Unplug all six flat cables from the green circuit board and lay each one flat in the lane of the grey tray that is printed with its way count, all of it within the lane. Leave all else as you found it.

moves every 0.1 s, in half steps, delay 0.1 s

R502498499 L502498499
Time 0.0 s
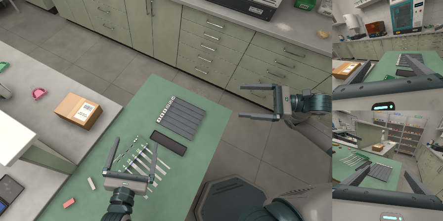C562 R584655349407529522522498597128e684709355 L481655303510523597599505488128e499681168

R502496499 L502494499
R502490499e500492500 L502488499e499492502
R502480499e500484500 L502480499e500482500
R502470499e501472498 L502470499e500470500
R502460499e501464498 L502460499e500462500
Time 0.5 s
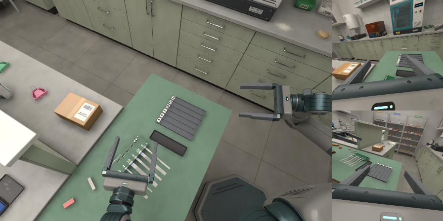C562 R584654349407529522522498597128e684707355 L481654303510523597599505488128e499679168

R502452499e501454498 L502450499e500452500
R502442499e498446501 L502440499e498444501
R502434499e495438505 L502432499e495440503
R504430499e494434507 L504430499e495440503
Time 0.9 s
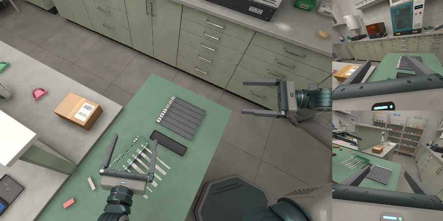C562 R584646349407529522522498597128e684700355 L481646303510523597599505488128e499672168

R502432499e495436505 L502434499e495442503
R502438499e498442501 L502438499e498444501
R503442497e500446500 L502442499e500444500
R503444497e501446498 L504442499e500444500
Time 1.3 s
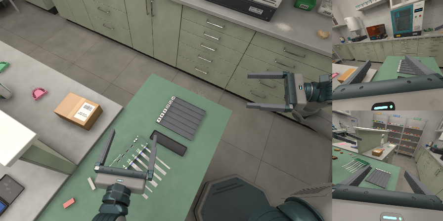C562 R584635350407529522523498597128e683689356 L481635303510523597599505488128e499662168

R502444499e501446498 L504442499e500444500
R502442499e500444500 L503440497e500444500
R502440499e499444502 L503440497e498444499
R504442499e499446502 L502442499e498444499
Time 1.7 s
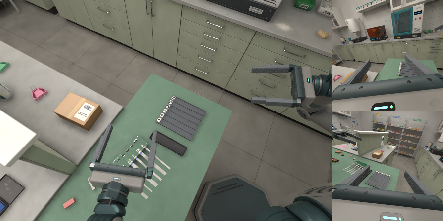C562 R584626349407529522522498597128e683680355 L481626303510523597599505488128e499652168

R504446499e498448499 L502446499e498446501
R502448499e501452498 L502448499e499448502
R502446499e499448498 L502444499e499448502
R503442497e498446499 L502442499e499446502
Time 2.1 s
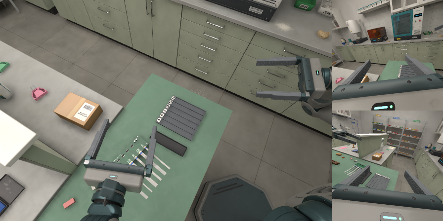C562 R584617350407529522523498597128e683670356 L481617303510523597599505488128e499643168

R503444497e501446498 L504444499e500444500
R503444497e501446498 L504444499e500444500
R502442499e500444500 L504440499e500442500
R504440499e498444499 L503438497e498442501
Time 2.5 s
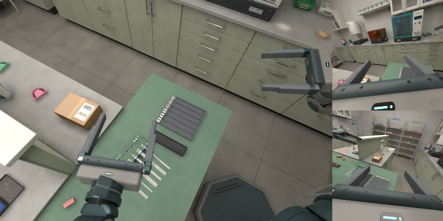C562 R584607349407529522522498597128e684661356 L481608303510523597599505488128e499634168

R504442499e500446500 L503440497e498444501
R502446499e501448498 L502446499e500446500
R502444499e500446500 L502444499e499446502
R502444499e498446499 L502444499e499446502
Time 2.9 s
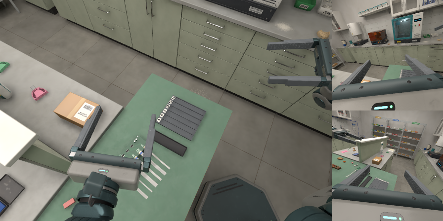C562 R584598349407529522522498597128e684652356 L481598303510523597599505488128e499624168

R504442499e498446499 L502442499e499446502
R504442499e498446499 L504442499e498444501
R502444499e500446500 L504442499e500444500
R503450497e501452496 L505448497e501446498
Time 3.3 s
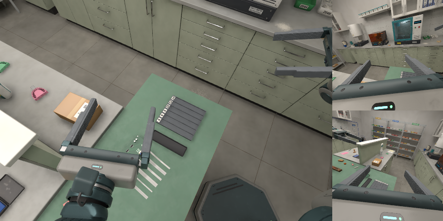C562 R584588350407529522522498597128e684642355 L481589303510523597599505488128e499615168

R503458497e504460491 L503456497e505452497
R505468497e504470493 L503468497e502464499
R504478499e503482497 L502478499e500476500
hold
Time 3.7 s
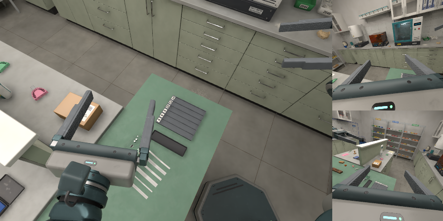C562 R584581349407529522522498597128e684635355 L481581303510523597599505488128e499607168

hold
hold
hold
hold
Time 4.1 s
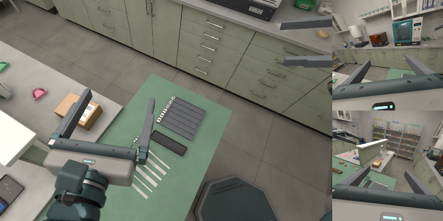C562 R584580350407529522522498597128e684634355 L481580303510523597599505488128e499606168

L505496497
L504498499499500502500
L506502502499502504500
L507508504500504508500
L510514509499506512500
L513518512498508516500
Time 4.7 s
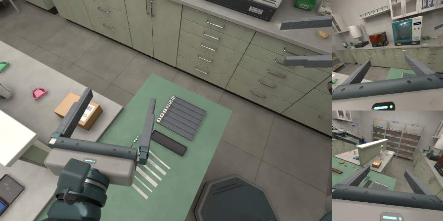C562 R584580350407529522522498597128e684634355 L481581304511524597599507487128e499606168

L516522517496510522500e489508518
L518528519497512526500e489512520
L521534522496514530500e488514524
L524542525495516534500e486512523
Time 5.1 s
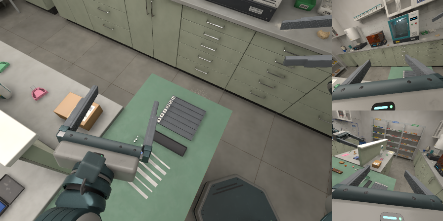C562 R584580350407529522522498597128e684634355 L483585306513526596597518482128e498607170

L528544528494518538500e483508526
L530548529495520542500e484512529
L533552531496524547500e482508530
L535556532497528549500e483514535
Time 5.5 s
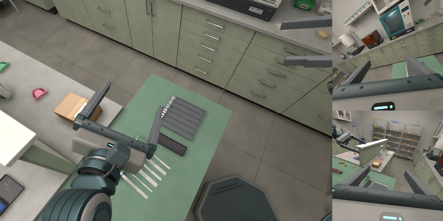C562 R584580350407529522523498597128e684634355 L487593311516532593589537472128e496609174

L539560533496530553500e480510536
L541562532495532557500e479510540
L545562533497536559500e477506541
L548564531498540564500e476506543
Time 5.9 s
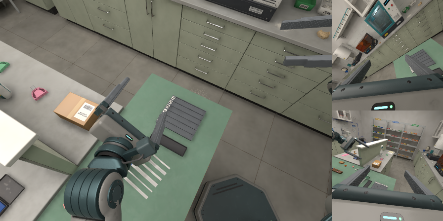C562 R584580350407529522523498597128e684634355 L493603317521539589567560458128e493611180

L548566531499544566500e476504545
L546568529499546568500e476502545
L547570525500548570500e478500546
L546570522500552572500e477500550
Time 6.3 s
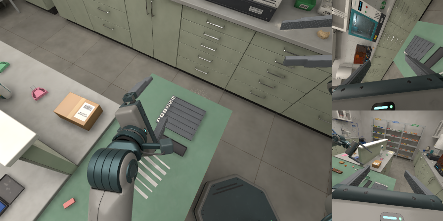C562 R584580350407529522523498597128e684634355 L500615323526549583528579445128e489612187

L547570519501556575500e477496548
L543568516501558575500e475492547
L542568513503562575500e476488545
L537568508503564575500e478488546
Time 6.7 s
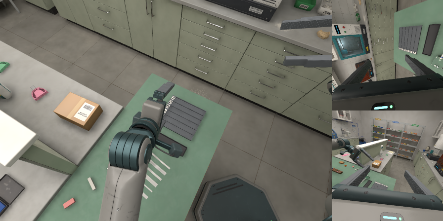C562 R584580350407529522523498597128e684634355 L508627327527560575475580445128e485612195

L534566505502566577500e478486544
L529566499500568577500e478484544
R503498497 L524564496501572575500e480482544
L519562492499574574500e479480542
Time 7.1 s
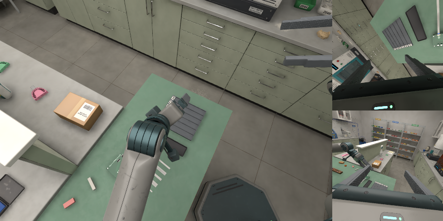C562 R584580350407529522523498597128e684634355 L513639328525571566425557466128e482610202

L513558489499574574500e481478541
L508556486500576572500e482476537
L503552482498576570500e483474533
L495550478496576569500e486474531
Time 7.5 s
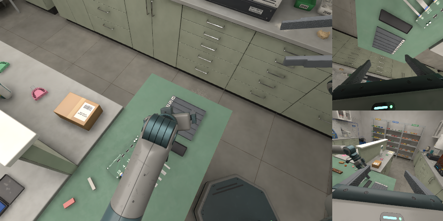C562 R584580350407529522523498597128e684634355 L516650327518581556402518505128e479607209

L490546477495576567500e488476530
L486542476493576564500e488476524
L482538473490574561500e488476524
L479534472488572561500e488476522
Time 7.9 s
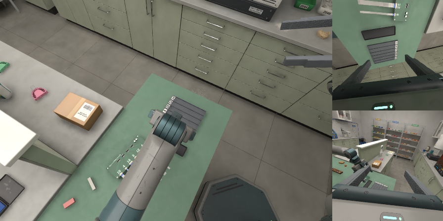C562 R584580349407529522523498597128e684634355 L514659324508587548414481548128e476602213

L475530471487572559500e489476518
L473528470486570554500e492480514
L471526468484566552500e493480513
L469522467485564550500e494478509
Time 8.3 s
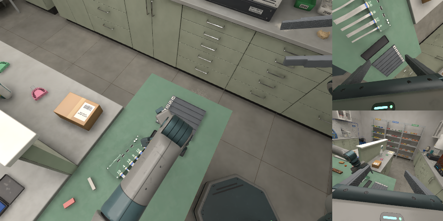C562 R584580350407529522523498597128e684634355 L510665319496591541453462580128e474597216

L469518469483562547500e494482507
L469514469482558543500e495480505
L471512470481554541500e495484505
L470510471482550537500e495482503
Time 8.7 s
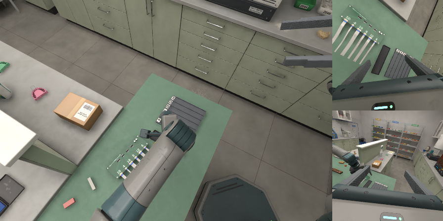C562 R584580349407529522523498597128e684634355 L504669314484592536496463593128e473593217

L470508471483548535500e497482503
L472506472483544533500e498484501
L476504473484540529500
L478502475485536527500
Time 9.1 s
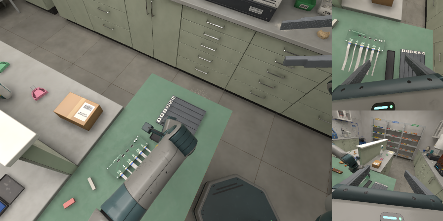C562 R584580349407529522522498597128e684634355 L499671310475591532530476592128e473590217

L479502478484532523500
L482500481487528519500
L484500483487524517500e498492501
L488498484490520514500e499492502
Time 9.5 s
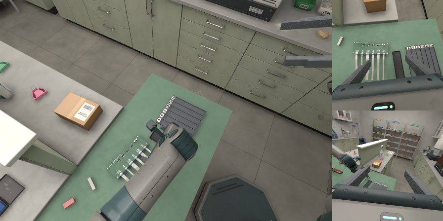C562 R584580349407529522522498597128e684634354 L495671306468590530551490586128e472588217

L491498487491516512500e499496504
L494498490494512509500e499494504
L496498493496508507500e499496504
hold
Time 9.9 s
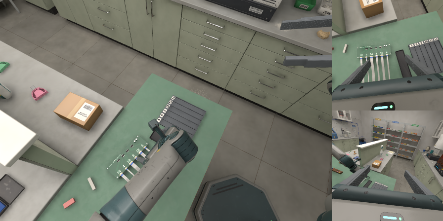C562 R584580349407529522522498597128e684634355 L492671304464589528560498580128e472586217

hold
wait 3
L504496499
L505496497
hold
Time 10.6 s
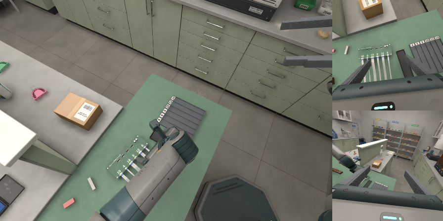C562 R584580349407529522522498597128e684634355 L492671303463589528561500579128e472586217

hold
hold
L502514499500500500460
L503532497500500500460
L503554497500500500460
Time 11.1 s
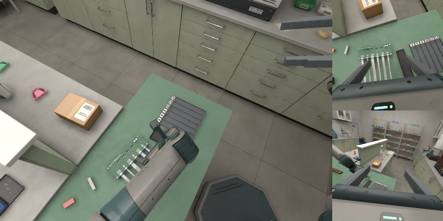C562 R584580349407529522522498597128e684634355 L492672303463589528561500579123e472586217

L503566497500500500460
L503564497500502500460
L505552497500502500460
L503530497
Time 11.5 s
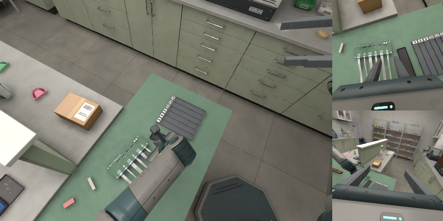C562 R584580349407529522522498597128e684634355 L492682303464589528562500579045e473591218

hold
hold
hold
L497510503
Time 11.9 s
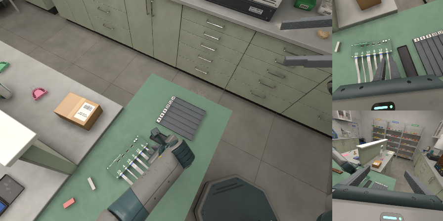C562 R584580349407529522522498597128e684634355 L492686303464589528562500578015e473593219

L489526510499498502500
L484542514
L481548516
L484544514
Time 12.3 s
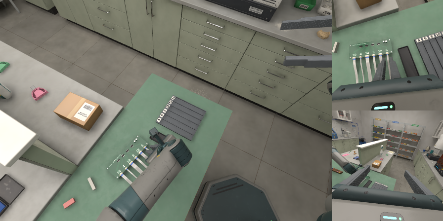C562 R584580349407529522523498597128e684634355 L490691305463589528561501579015e473596220

L487536511
L490526508
L492520506
L497512503
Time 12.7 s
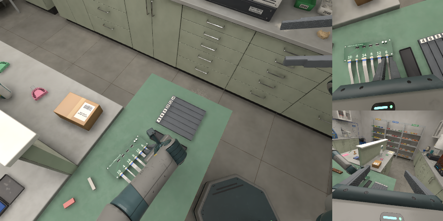C562 R584580349407529522522498597128e684634355 L487697307463589528561501579015e474600222

hold
hold
hold
L502498499500500500485
hold
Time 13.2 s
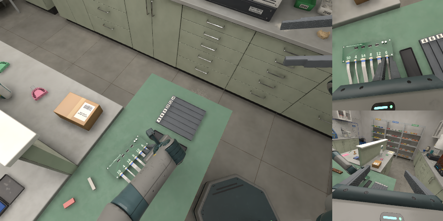C562 R584580349407529522522498597128e684634355 L487699307463589528561501579015e475602222

hold
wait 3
L505496497
L510496494
L515496490
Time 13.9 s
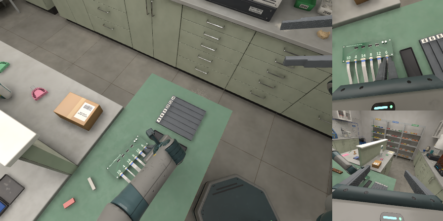C562 R584580349407529522522498597128e684634355 L487699307463589528561501579006e475602222

L520496487
L521492485
L516486486
L513474489
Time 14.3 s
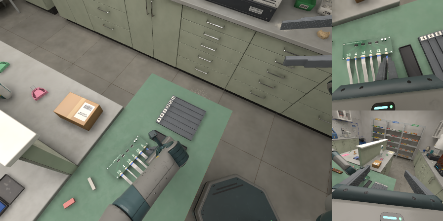C562 R584580349407529522522498597128e684634355 L490698305463589528561501579006e475602221

L510464492
L507468496
hold
hold
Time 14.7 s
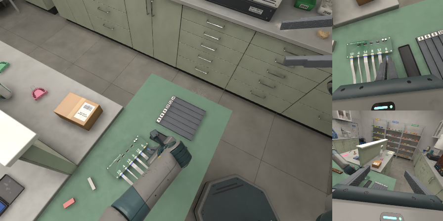C562 R584580349407529522522498597128e684634355 L491694304463589528561501579006e474599220

L502496499
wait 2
L507476496
L510450494
L518418496
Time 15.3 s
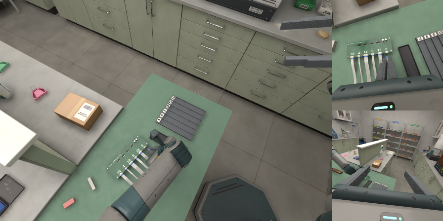C562 R584580349407529522522498597128e684634355 L491693304463589528561501579006e474598220

L525400507
L542414538502494501500
L558444571501488502500
L570474597501484502500
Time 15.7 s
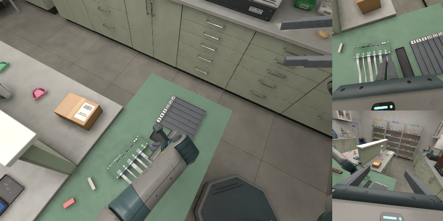C562 R584580349407529522522498597128e684634355 L495678305463589528561500579006e473594220

L574490611501482502500
L574494611501482502500
L573496608501484502500
L569496599
